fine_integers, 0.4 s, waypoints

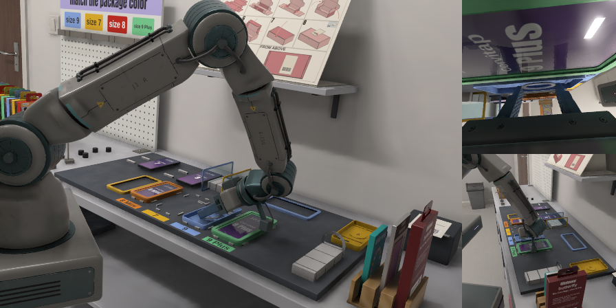R 480 86 802, -33 72 -61, -91 -41 0, 54. Base. Camera 16 -801 1223, 48 84 -26, 88 -47 9
48033,8635,80152,-20652,13356,10140,5426,0,0,0

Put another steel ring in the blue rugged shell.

48035,8637,79810,-20613,13342,10213,6926,-2,0,-4
